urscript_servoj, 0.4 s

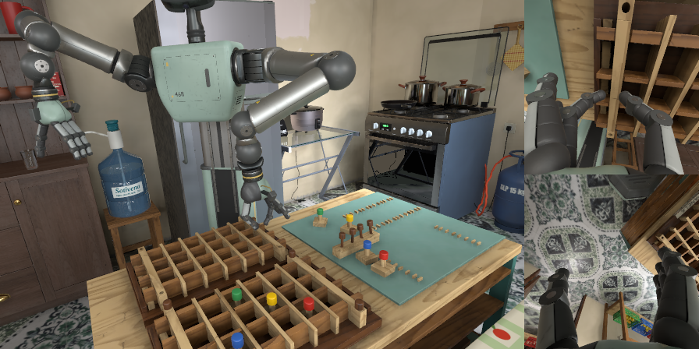R joints 133 45 -128 115 -73 24 63, 484 -270 349, 0 0 -100, 0 100 0, 126, tips 0 -75 145, 23 74 147, 0 74 147, -23 74 147. L joints 87 53 -117 122 -71 -15 -68, 367 277 94, -6 7 -100, 70 -71 -10, 19, tips 0 20 144, 23 -83 144, 0 -16 146, -23 -84 143. Torso joints 834. Base. Camera 1210 511 542, -92 -24 -32, -23 97 -6
servoj([2.3280, 0.7903, -2.2360, 1.9988, -1.2818, 0.4240, 1.0962]) # right
rq_move(0) # right
set_thumb([0.000, -0.075, 0.145]) # right
set_index([0.023, 0.074, 0.147]) # right
set_middle([0.000, 0.074, 0.147]) # right
set_ring([-0.023, 0.074, 0.147]) # right
servoj([1.5158, 0.9257, -2.0370, 2.1308, -1.2404, -0.2641, -1.1870]) # left
rq_move(217) # left
set_thumb([0.000, 0.020, 0.144]) # left
set_index([0.023, -0.083, 0.144]) # left
set_middle([0.000, -0.016, 0.146]) # left
set_ring([-0.023, -0.084, 0.143]) # left
set_torso([0.834])
set_base([0.000, 0.000, 0.0000])

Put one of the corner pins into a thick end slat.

servoj([2.3271, 0.7901, -2.2360, 1.9995, -1.2809, 0.4229, 1.0974]) # right
servoj([1.5715, 1.0868, -2.0648, 2.1140, -1.2216, -0.2239, -1.2163]) # left
rq_move(204) # left
set_thumb([0.000, 0.022, 0.144]) # left
set_index([0.023, -0.101, 0.131]) # left
set_middle([0.000, -0.020, 0.146]) # left
set_ring([-0.023, -0.101, 0.131]) # left
set_base([0.000, 0.000, -0.0001])
